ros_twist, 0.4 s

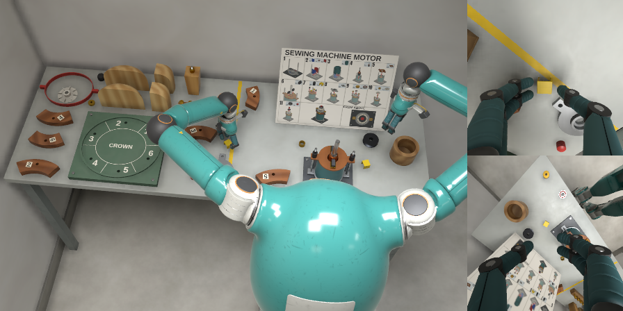R 407 -222 306, 0 1 -100, -79 61 0, 37, tips 0 -27 145, 12 26 146, -12 27 146. L 463 326 35, 0 0 -100, -79 -61 0, 37, tips 0 28 146, 12 -26 147, -12 -26 147. Base. Camera -605 172 1668, 52 7 -85, 11 -99 -1

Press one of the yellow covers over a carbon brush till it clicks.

right_twist: {linear: {x: 0.000, y: 0.000, z: 0.000}, angular: {x: 0.00, y: 0.00, z: 0.00}}
right_gripper: {position: 0.036}
right_thumb: {thumb_x: 0.000, thumb_y: 0.000, thumb_z: 0.000}
right_index: {index_x: 0.000, index_y: 0.000, index_z: 0.000}
right_middle: {middle_x: 0.000, middle_y: 0.000, middle_z: 0.000}
left_twist: {linear: {x: -0.001, y: 0.001, z: -0.029}, angular: {x: 0.00, y: 0.00, z: 0.00}}
left_gripper: {position: 0.037}
left_thumb: {thumb_x: 0.000, thumb_y: 0.000, thumb_z: 0.000}
left_index: {index_x: 0.000, index_y: 0.000, index_z: 0.000}
left_middle: {middle_x: 0.000, middle_y: 0.000, middle_z: 0.000}
cmd_vel: {linear: {x: 0.000, y: 0.000}, angular: {z: 0.000}}
